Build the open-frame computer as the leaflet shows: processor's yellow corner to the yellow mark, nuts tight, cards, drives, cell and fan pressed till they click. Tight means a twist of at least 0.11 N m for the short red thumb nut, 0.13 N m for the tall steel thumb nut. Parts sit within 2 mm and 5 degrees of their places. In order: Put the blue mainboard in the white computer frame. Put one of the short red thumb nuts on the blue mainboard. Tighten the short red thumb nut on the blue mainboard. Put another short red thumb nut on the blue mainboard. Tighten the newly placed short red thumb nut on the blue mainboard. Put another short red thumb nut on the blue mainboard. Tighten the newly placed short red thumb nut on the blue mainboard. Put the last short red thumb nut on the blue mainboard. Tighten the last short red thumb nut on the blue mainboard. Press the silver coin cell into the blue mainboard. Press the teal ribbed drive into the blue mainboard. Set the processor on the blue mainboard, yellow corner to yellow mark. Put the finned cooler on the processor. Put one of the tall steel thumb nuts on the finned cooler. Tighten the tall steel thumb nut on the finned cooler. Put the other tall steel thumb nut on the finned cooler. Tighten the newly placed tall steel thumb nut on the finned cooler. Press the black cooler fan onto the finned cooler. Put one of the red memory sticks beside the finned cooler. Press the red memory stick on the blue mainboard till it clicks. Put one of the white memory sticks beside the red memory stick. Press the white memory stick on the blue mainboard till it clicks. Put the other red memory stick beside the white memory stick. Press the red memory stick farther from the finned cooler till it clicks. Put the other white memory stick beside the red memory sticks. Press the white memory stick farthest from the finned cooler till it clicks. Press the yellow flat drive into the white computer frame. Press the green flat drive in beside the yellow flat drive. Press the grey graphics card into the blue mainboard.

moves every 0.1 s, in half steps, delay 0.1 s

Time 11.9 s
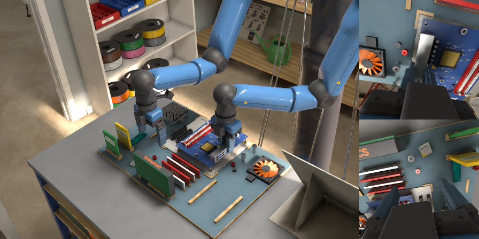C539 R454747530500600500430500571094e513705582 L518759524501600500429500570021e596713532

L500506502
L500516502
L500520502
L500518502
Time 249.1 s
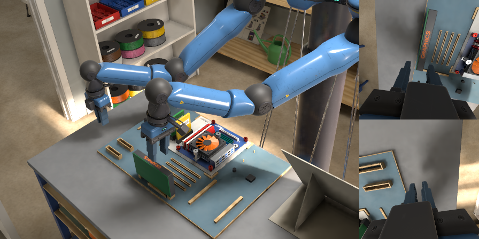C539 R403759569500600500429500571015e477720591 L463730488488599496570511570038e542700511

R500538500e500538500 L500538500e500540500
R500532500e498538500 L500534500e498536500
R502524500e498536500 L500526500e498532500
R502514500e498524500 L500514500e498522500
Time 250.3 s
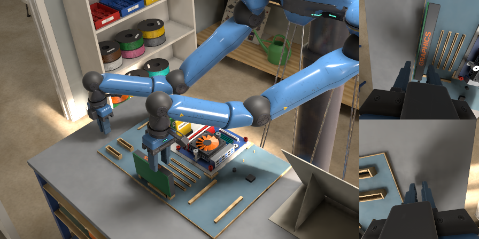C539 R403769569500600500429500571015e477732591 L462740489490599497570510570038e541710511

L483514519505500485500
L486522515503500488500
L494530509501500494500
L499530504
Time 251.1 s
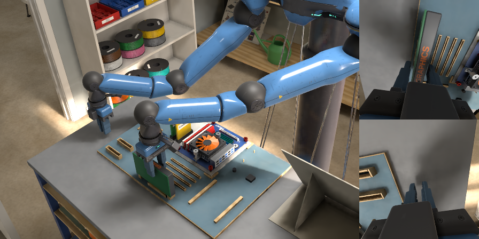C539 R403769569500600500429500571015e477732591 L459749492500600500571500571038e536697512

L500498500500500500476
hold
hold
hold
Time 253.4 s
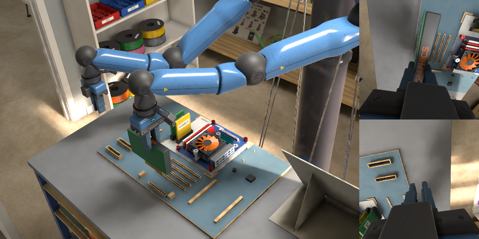C539 R403742569500600500429500571015e476707591 L459722492500600500571500571023e536672512

R502458500e500460500 L502456500e500460498
R502460502e500460500 L500458500e500458500
R502460502e500460500 L500456500e500460500
R502458500e500460500 L502456502e500460500
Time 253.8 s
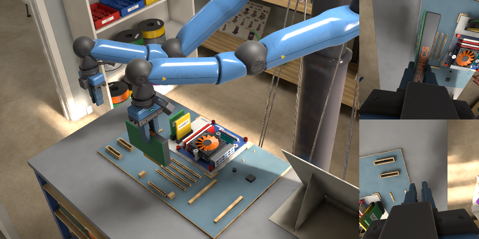C539 R403734569500600500429500571015e477698591 L459714492500600500571500571023e536663512

R500458500e500458500 L502456502e500460500
R500458500e500458500 L502456500e500458500
R502458500e500458500 L502454500e500458498
R502456500e500458500 L502454500e500456498
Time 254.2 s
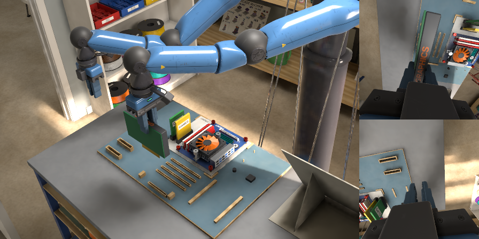C539 R403724569500600500429500571015e476689591 L459704492500600500571500571023e536654512

R502456500e500458500 L500454500e500456500
R502456500e500460500 L500456500e500458500
R502462502e500462500 L502460502e500462500
R502472502e502464500 L502470502e502466500
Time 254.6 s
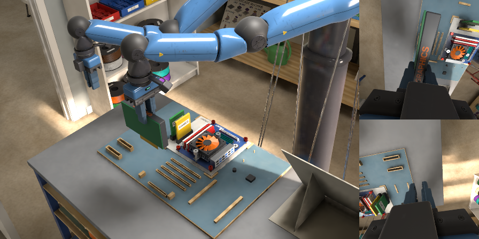C539 R403715569500600500429500571015e477680591 L459695492500600500571500571023e536644512

R502484500e502476500 L502480500e500476500
L502490500
hold
R500496500
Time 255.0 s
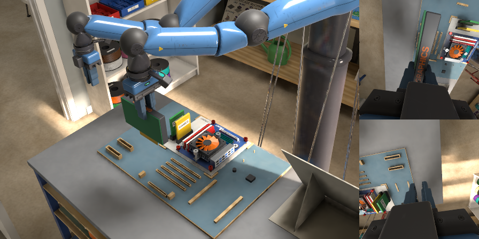C539 R403712569500600500429500571015e477675591 L459692492500600500571500571023e536639512

hold
hold
L506500508500500508500
L515504516497500514500
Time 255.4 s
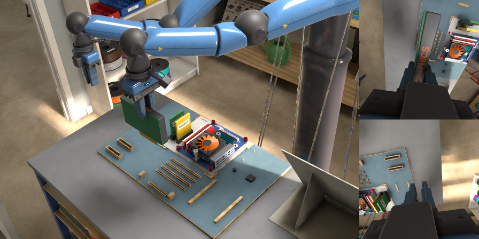C539 R403712569500600500429500571015e477675591 L459692492499600500571501571023e536640512

L522508519497500516500
L536514533497500514500
L553526549497500512500
L566534562499500512500
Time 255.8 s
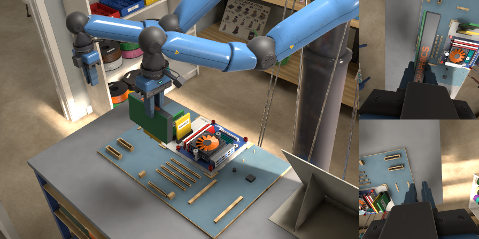C539 R403712569500600500429500571015e477675591 L464694497489599497570509571023e544662516

L575538570499500512500
L580544575500500510500
L580550575502500509500
L578552573503500507500
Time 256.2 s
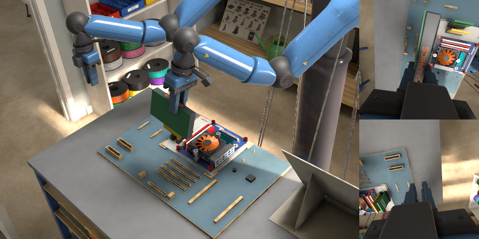C539 R403712569500600500429500571015e477675591 L482705513479598497569517571023e560685525

L576554572503500503500
L574558572505500497500
L574562572504500493500
L572562571505500489500
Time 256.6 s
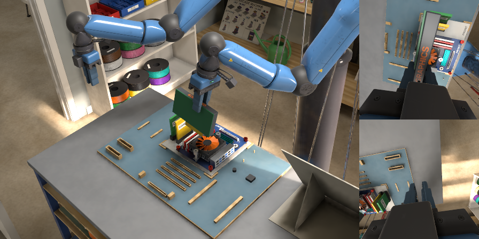C539 R403712569500600500429500571015e477675591 L499718529479598499569516571023e578699532

L570562571505500489500
L571562569503502488500
L570562565501502486500
L558552554501500486500
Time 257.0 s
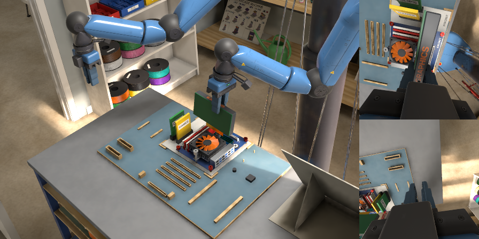C539 R403712569500600500429500571015e477675591 L515732544488599501570508571024e593706537

L543542538501500486500
L522520521500500490500
L508506508
hold
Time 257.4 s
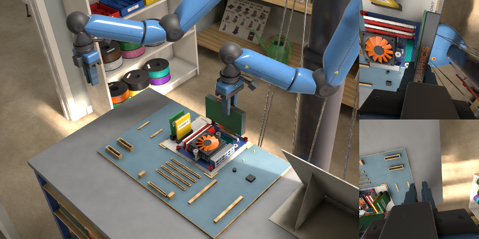C539 R403712569500600500429500571015e477675591 L523740551497600500570502571023e599707539

hold
hold
L503500497502500498500
L506506493503500497500
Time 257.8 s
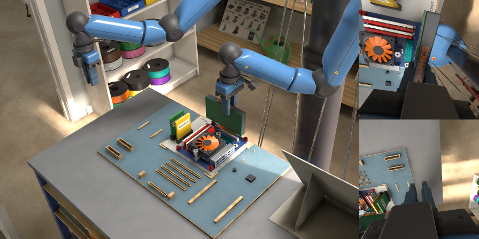C539 R403712569500600500429500571015e477675591 L523740551497600501570502571023e599707539

L505508495501500496500
L502508498
L500508500
L500508500
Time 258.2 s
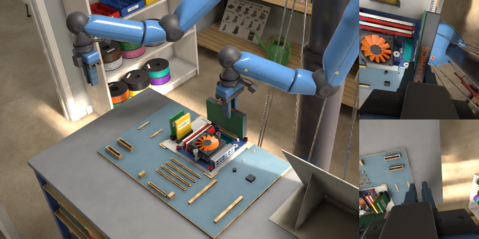C539 R403712569500600500429500571015e477675591 L523742550500600501570499571023e599707538

L500504500
hold
hold
L502504500
L502510500
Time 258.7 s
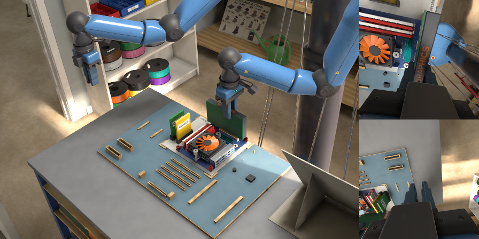C539 R403712569500600500429500571015e477675591 L523744550500600501570499571023e599707538

L500512500
L500518500
hold
hold
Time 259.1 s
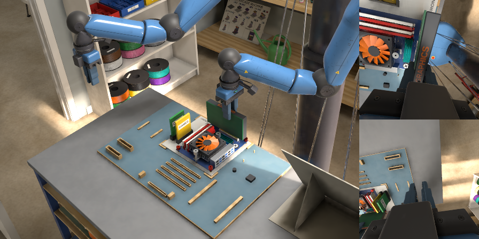C539 R403711569500600499429500571015e477675591 L523744550500600501570500571024e599707538

hold
L500504500
L500494500
L500492502
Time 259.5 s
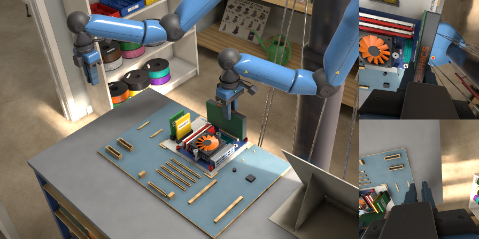C539 R403712569500600500429500571015e477675591 L523744550499600501570500571023e599707538

hold
hold
hold
L500494502
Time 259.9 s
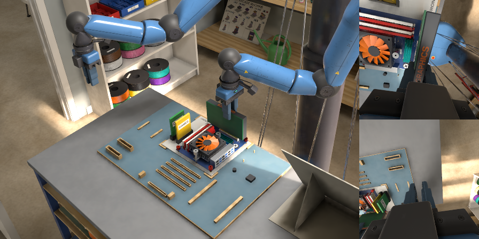C539 R403712569500600500429500571015e477675591 L523744550499600501570500571023e599707538

L500498502500500500512
hold
hold
hold
hold
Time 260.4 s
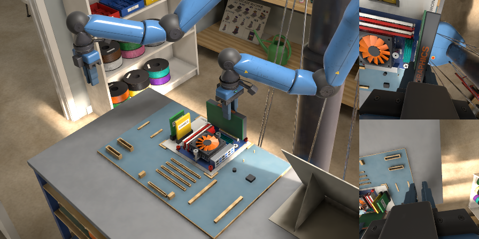C539 R403712569500600500429500571015e477675591 L523744550499600501571500571030e599707538

hold
L502498498500500500524
L502486498502500500500
L505470495502500502500
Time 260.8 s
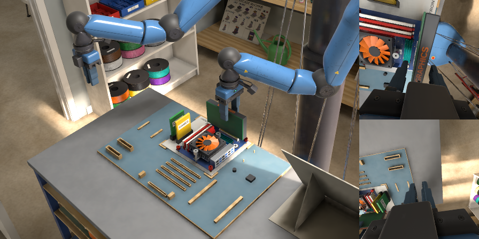C539 R403712569500600500429500571015e477675591 L523744551499600501571500571049e599707538

L515464481500500508500
L529466461501500515500
L547476437499500514500
L562486417498500510500
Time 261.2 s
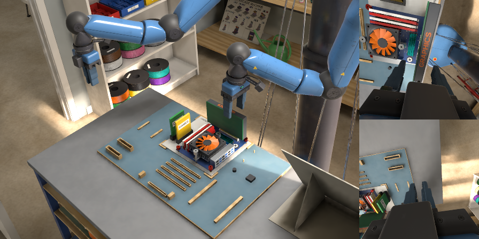C539 R403712569500600500429500571015e477675591 L527736544491600502570505571059e604708537

L568492409497500505500
L568494407495500503500
L565494410494498501500
L562496417494498501500
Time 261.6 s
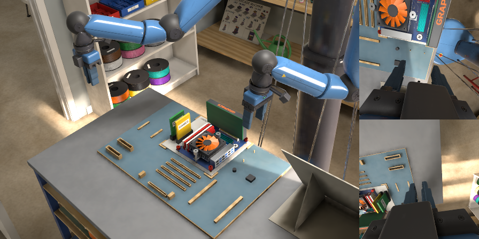C539 R403711569500600500429500571015e477675591 L542734524487599500570509571059e619710534

L547498439494500499500
L529500461
L513500480
hold
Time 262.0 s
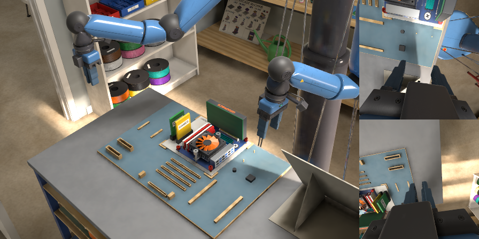C539 R403712569500600500429500571015e477675591 L550734513487599497570511571059e626710536

L500500500498500500500
hold
R500500500500500500540
R500500500500500500540
R500498500500500500540
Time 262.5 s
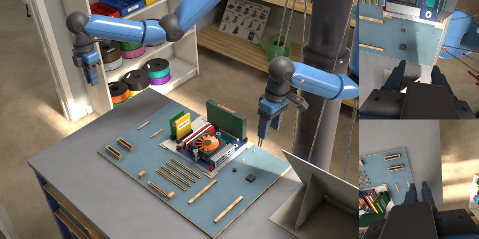C539 R403712569500600500429500571015e477675591 L550734512487599496570512571059e627710536

R500498500500500500540
R500500500500500500540
R502500500500500500535
hold
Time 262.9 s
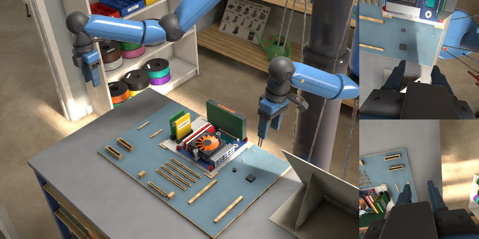C539 R403712569500600500429500571046e477674591 L550734512487599496570512571059e627710536

hold
hold
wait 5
R500498502
hold
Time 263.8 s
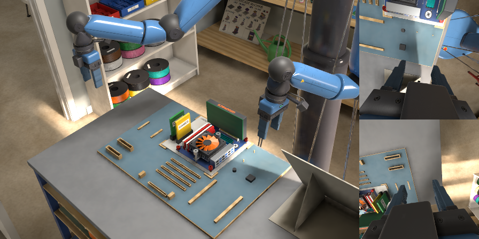C539 R403712569500600500429500571060e477675591 L550734512487599496570512571059e627710536

R502498500
hold
hold
hold
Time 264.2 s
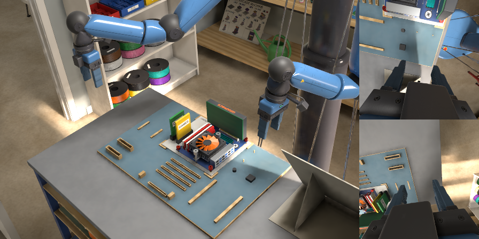C539 R403711569500600500429500571060e477675591 L550734512487599496570512571059e627710536

hold
hold
hold
hold
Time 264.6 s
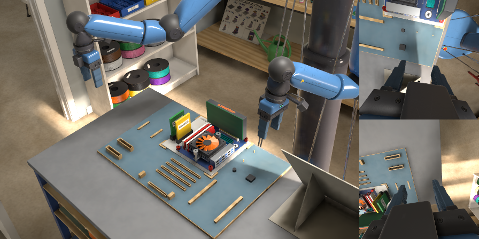C539 R403711569500600500429500571060e477675591 L550734512487599496570512571059e627710536

done
